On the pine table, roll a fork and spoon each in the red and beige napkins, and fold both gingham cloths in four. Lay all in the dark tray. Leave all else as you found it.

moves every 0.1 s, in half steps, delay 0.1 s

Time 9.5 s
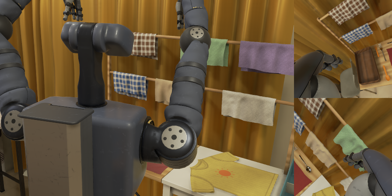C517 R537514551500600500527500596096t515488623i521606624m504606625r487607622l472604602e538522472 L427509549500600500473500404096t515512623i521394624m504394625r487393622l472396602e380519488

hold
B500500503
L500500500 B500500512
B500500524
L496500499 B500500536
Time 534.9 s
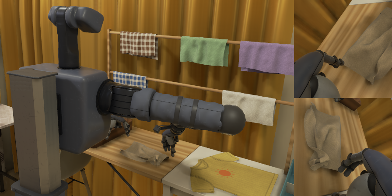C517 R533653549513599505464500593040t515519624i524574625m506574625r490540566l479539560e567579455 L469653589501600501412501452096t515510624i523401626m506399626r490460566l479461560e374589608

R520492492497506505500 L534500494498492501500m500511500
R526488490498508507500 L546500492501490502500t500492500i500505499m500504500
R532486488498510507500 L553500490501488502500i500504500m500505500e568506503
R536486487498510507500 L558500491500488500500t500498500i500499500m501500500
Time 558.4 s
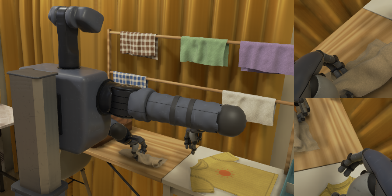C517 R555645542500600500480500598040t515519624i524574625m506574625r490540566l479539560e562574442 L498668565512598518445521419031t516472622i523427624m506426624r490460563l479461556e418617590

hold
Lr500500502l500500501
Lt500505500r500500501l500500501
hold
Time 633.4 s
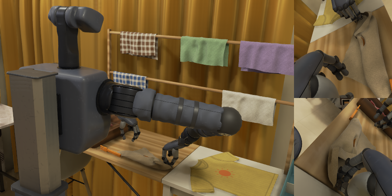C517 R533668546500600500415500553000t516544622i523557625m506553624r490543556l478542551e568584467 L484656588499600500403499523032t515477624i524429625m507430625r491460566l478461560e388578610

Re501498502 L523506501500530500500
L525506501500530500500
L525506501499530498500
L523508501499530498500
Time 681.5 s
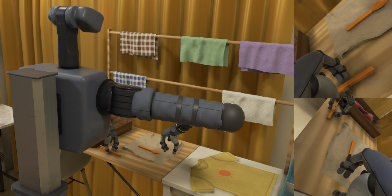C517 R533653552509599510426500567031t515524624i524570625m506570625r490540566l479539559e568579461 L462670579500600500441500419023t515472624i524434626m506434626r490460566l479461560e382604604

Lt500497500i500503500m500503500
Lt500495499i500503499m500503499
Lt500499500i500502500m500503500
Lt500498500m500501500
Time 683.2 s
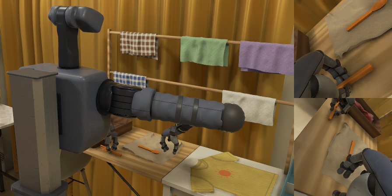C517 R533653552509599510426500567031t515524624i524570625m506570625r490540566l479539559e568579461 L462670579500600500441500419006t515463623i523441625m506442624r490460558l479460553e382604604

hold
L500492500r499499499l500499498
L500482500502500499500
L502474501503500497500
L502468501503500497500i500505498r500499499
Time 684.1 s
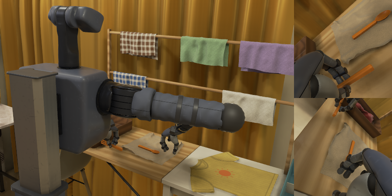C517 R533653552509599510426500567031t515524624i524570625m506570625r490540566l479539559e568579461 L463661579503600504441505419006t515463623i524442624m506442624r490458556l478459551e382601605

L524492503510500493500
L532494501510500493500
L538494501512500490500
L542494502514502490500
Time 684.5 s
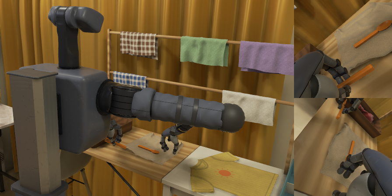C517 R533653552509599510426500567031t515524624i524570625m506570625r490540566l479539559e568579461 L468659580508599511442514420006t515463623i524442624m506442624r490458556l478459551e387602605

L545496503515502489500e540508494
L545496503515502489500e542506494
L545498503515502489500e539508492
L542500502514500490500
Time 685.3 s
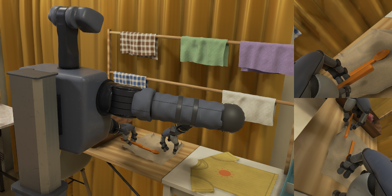C517 R533653552509599510426500567031t515524624i524570625m506570625r490540566l479539559e568579460 L488658582523592532445539426006t515463623i524442624m506442624r490458556l478459551e404607601

L546516501515502489500e540512482
L546516501514500490500e538514480
L540514500512500490500
L534512502512500490500
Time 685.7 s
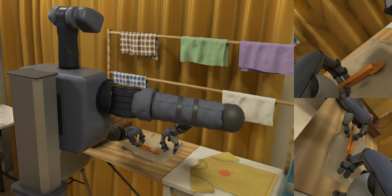C517 R533653552509599510426500567031t515524624i524570625m506570625r490540566l479539559e568579460 L499661583531586541448552432006t515463623i524442624m506442624r490458556l478459551e413610597

R498500501 L525510501508500493500
L515506500505502496500
L506502500
hold
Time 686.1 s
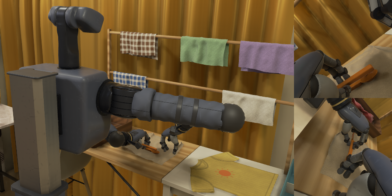C517 R533653552509599510426500567031t515524624i524570625m506570625r490540566l479539559e568579461 L505663583535581547451559436006t515463623i524442624m506442624r490458556l478459551e417613594

hold
Lt500491497i499506498r500499499
hold
L500502500
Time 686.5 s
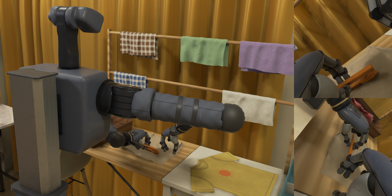C517 R533653552509599510426500567031t515524624i524570625m506570625r490540566l479539559e568579461 L505663583536581547451559436006t515463623i524442624m506442624r490457556l478459551e417613594

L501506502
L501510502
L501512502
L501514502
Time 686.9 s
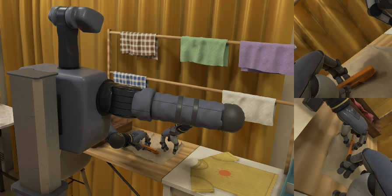C517 R533653552509599510426500567031t515524624i524570625m506570625r490540566l479539559e568579461 L505665583536581547451559436006t515463623i524442624m506442624r490457556l478459551e417614593

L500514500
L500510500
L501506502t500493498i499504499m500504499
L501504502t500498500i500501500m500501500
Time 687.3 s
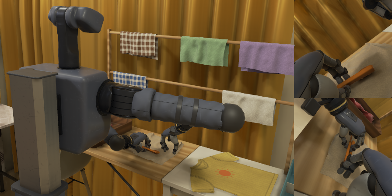C517 R533653552509599510426500567031t515524624i524570625m506570625r490540566l479539559e568579461 L506668584536581547451559436006t515463623i524442624m506442624r490457556l478459551e417615593

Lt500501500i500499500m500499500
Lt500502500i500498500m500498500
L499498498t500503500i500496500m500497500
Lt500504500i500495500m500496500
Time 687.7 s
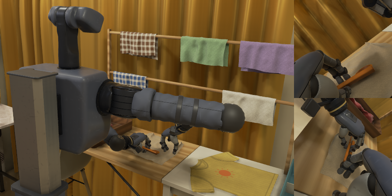C517 R533653552509599510426500567031t515524624i524570625m506570625r490540566l479539559e568579461 L506668584536581547451559436010t515465623i524441625m506440625r490457556l478459551e417615592

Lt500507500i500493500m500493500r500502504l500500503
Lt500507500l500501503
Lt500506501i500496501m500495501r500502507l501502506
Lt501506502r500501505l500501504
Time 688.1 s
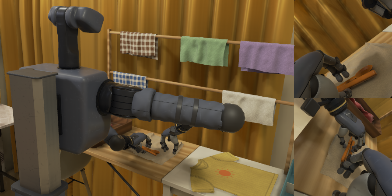C517 R533653552509599510426500567031t515524624i524570625m506570625r490540566l479539559e568579461 L506668584536581547451559436022t515470623i524434625m506434625r490459559l478459553e417615592

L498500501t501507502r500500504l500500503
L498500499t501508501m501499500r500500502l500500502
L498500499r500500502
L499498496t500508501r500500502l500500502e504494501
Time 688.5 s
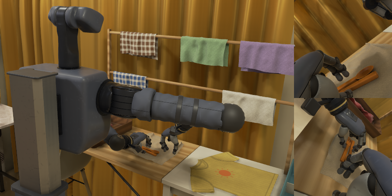C517 R533653552509599510426500567031t515524624i524570625m506570625r490540566l479539559e568579461 L505667583536581547451559436025t515472624i524432626m506432625r490459564l478460557e417615593

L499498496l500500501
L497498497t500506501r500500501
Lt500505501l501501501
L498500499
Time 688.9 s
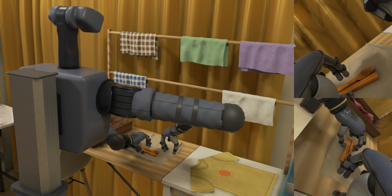C517 R533653552509599510426500567031t515524624i524570625m506570625r490540566l479539559e568579461 L505667583536581547451559436029t516476624i524432626m507431625r490459566l478460559e417614593

L498498499t499505501i500499500m500499500
L497492497t499505500
L494484495498502501500
L492474494497504503500t499500500i500499500
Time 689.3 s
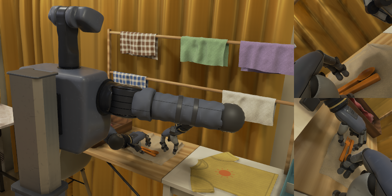C517 R533653552509599510426500567031t515524624i524570625m506570625r490540566l479539559e568579461 L505665582536581546450559436034t515480625i524431626m507431625r490460566l479461560e417614593

L490470495495504504500t500496500
L491474498495504504500
L493482498497504503500e495482512
L498490499
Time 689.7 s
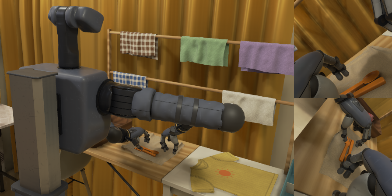C517 R533653552509599510426500567031t515524624i524570625m506570625r490540566l479539559e568579461 L503660581535584542447555436032t515477625i524431626m507430625r490460566l479461560e414611596

hold
hold
L498498501500502500500i500499500m500499500
R498500501 L494496502499504502500
R498500501501498498500 L490496503497506505500
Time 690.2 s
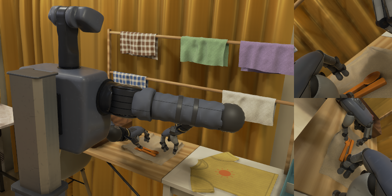C517 R533653552509599510426500567031t515524624i524570625m506570625r490540566l479539559e568579461 L502659581535584542446555436031t515477625i524430626m507430625r490460566l479461560e414609597

R496500501503498497500 L490494501498510507500
R494502502505498496500 L486490502499514511500
R494502502505498496500 L483490505498516513500
R494500502505498496500 L483490505498518513500
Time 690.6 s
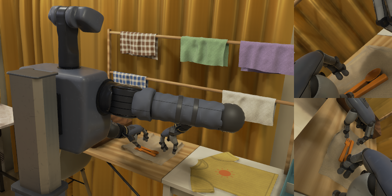C517 R532653552511599513425500566031t515524624i524570625m506570625r490540566l479539559e568579461 L500658581533586538438550440032t515477625i524430626m507429625r490460566l479461560e411605600

R494502502507498494500 L480488504498522513500e474454525
R492502502507496494500 L478488504500524515500
R492502502507496494500 L479488506501524516500
R492502502507498494500 L479490506501524516500
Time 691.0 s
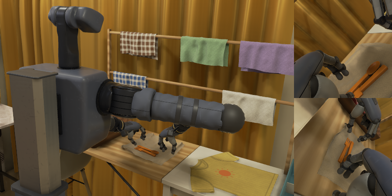C517 R531654553515597518423500564031t515524624i524570625m506570625r490540566l479539559e568579460 L495655582529590533424543450032t515477625i524430626m507429625r490460566l479461560e405596605

R492502500507498496500 L479490506503524516500
R492502500507496496500 L479492506505524517500
R492502502507496494500 L481492508505524517500e483448512
R492502502507498494500 L483496507504524513500e484450509
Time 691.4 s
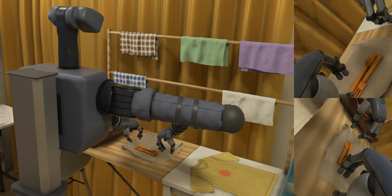C517 R530654553518596523422500562031t515524624i524570625m506570625r490540566l479539559e568580460 L491653584523592530412533467032t515477625i524430626m507429625r490460566l479461560e399586609

R492502502507498496500 L485496507506522513500e487458506
R494502502507498496500 L488498508508520512500e492468502
R494502502505498496500 L488500508507522510500e490466503
R492502502507498494500 L488502508509524510500
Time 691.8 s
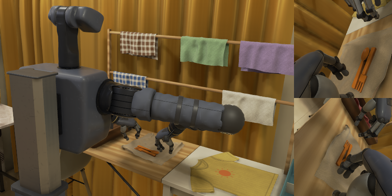C517 R528654554522593528421500561031t515524624i524570625m506570625r490540566l479539559e568580460 L487653585519593531404525484032t515477625i524430626m507429625r490460566l479461560e396577610

R492502502507498494500 L486502508512524511500
R492500502507496494500 L486502508512526511500
R492502502508496493500 L486502508511528509500
R490502503509498495500 L486504508513528509500
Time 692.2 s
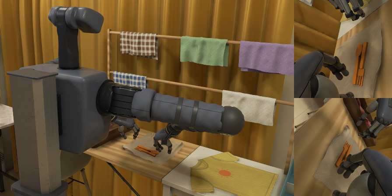C517 R527655555525591533420500559031t515524624i524570625m506570625r490540566l479539559e567581460 L484653587518592535402517505032t515477625i524430626m507429625r490460566l479461560e395570610

R490502503509498495500 L486504508515528508500
R492502502508498493500 L487504506514526506500
R492502502507498494500 L487504506514526504500e485494500
R492502502507496496500 L486504508514526504500e480496502
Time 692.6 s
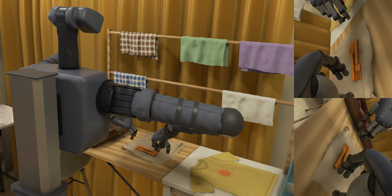C517 R525655556528587539419500558031t515524624i524570625m506570625r490540566l479539559e567583459 L481654589521589541404510527032t515477625i524430626m507429625r490460566l479461560e393565610

R492502502507496496500 L486504508514524504500
R494502502507498496500 L489504505513522502500
R494502500505500496500 L491504505511520501500
R496500499505500496500 L491504505509516502500
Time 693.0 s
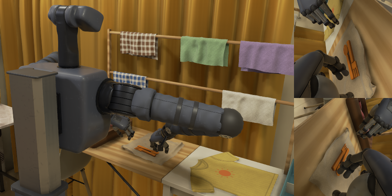C517 R524655556530584545417500556031t515524624i524570625m506570625r490540566l479539559e567583460 L479655591527585546411504545032t515477625i524430626m507429625r490460566l479461560e390564610

R496500501505498496500 L493502504506512500500
L494502502504510501500
R498500501 L496502501502506501500
L500500500502502499500
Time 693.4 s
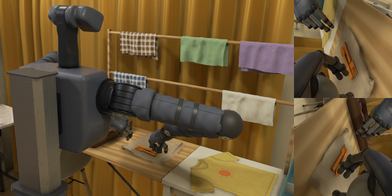C517 R523656557532582547417500556031t515524624i524570625m506570625r490540566l479539559e567584459 L477655592531582548416500555032t515477625i524430626m507429625r490460566l479461560e388563610

hold
hold
hold
Lt500501500i500498501m500501500
Lt500509501i499490502m499509494
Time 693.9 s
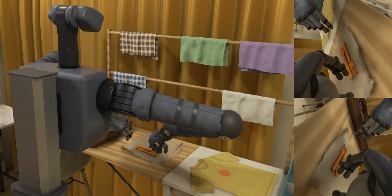C517 R523656557532582547417500556031t515524624i524570625m506570625r490540566l479539559e567584459 L477655592532582548417500555032t515477625i524430626m507429625r490460566l479461560e388563610

Lt499521501i496477501m498520479
Lt500530499i495472499m499525460
Lt500527497i495475496m501517459
Li494486496m501505474
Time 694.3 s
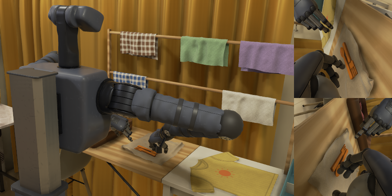C517 R523656557532582547417500556031t515524624i524570625m506570625r490540566l479539559e567584459 L477655592532582548417500555057t515500626i520403627m505454595r490460566l479461560e388563610

Lt500508498i496495498m501502490
Lm500500495
Lm500501496
hold
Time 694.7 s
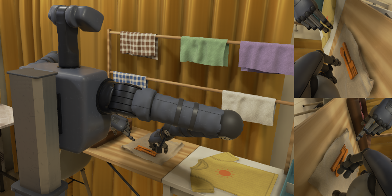C517 R523656557532582547417500556031t515524624i524570625m506570625r490540566l479539559e567584459 L477655592532582548417500555072t515512623i515395624m506456576r490460566l479461560e388563610

Rt500496501i499506501m500497498
Rt500485502i497517502m499483486
Rt500473501i496528501m499476470
Rt500470498i495529497m500478456
Rt501478497i494519496m501489467
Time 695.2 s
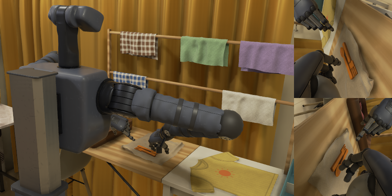C517 R523656557532582547417500556045t515510627i522587628m505554611r490540566l479539559e567584459 L477655592532582548417500555072t515512623i515395624m506457574r490460566l479461560e388563610

Ri495508497m501497482
Rm501499494
Rt500498499m500501496
Rt500507501i500496501m500501497 Lt500496501i499504501
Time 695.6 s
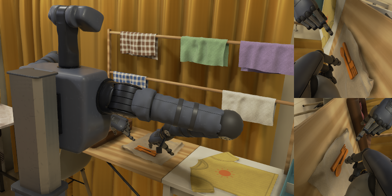C517 R523656557532582547417500556070t515489623i515605624m506543578r490540566l479539559e567584459 L477655592532582548417500555072t515512623i515395624m506457574r490460566l479461560e388563610

R500502500502500499500t500516501i500489502 Lt500488501i499511501
Rt500516501i500489501 L500502500t500487501i500511501
R498502499502500499500t500513500i500487500 L499504498502502499500t500487500i500513500
R498504499501500498500t500513500i500489500 L499504498504502499500t500488500i500513500
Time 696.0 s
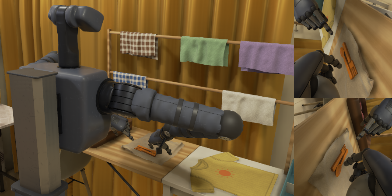C517 R523656557532582548417500556053t516502624i515596626m506544575r490540566l479539559e567585459 L477656592532582548417500555057t515502624i515405625m506457574r490460566l479461560e388563610

R496506499503500497500t500515500i500488500 L499504498503500497500t500487500i500513500
R496506499t500515500i500487500 L499506498503500497500t500486500i500513500
R495508497503500497500i500488500 L498508499505500496500t500488500i500512500
R496508499505500496500t500501500i500489500 L499508496505500496500t500490500i500505500
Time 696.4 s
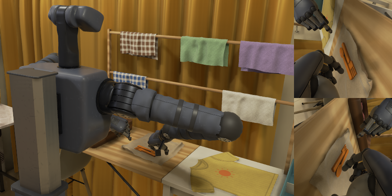C517 R522657556533580550417500556029t515518624i515581625m506544575r490540566l479539559e567586459 L477657591534580550417500556034t515487624i515420625m506457574r490460566l479461560e387566610

R495508497507500496500t500501500i500495500 L499510496505500496500t500493500i500505500
R495510497507500496500t500498500i500499500 L499510496505502496500t500498500i500504500
R495510497505500496500t500506499i500495499m500500499r500500499l500500499 L499510496507502496500t500502500i500501500e485532500
R495512497505500496500t500502500i500498500r499500500l501500500e500510500 L499510496507500496500t501497499i501505499m500500499r500500499l500500499e483536499
